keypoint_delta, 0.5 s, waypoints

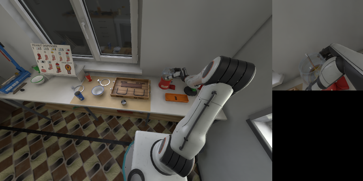R 337 630 705, -66 59 47, 59 1 81, 128, tips 22 -11 176, 30 140 178, 6 136 178, -17 135 173, -40 146 146. Base. Camera 1589, 0 79 62, 100 0 0

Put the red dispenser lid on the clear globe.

R500500500495499493505500507t500495499i500508498m500513500r500515500l500501500 B500500500
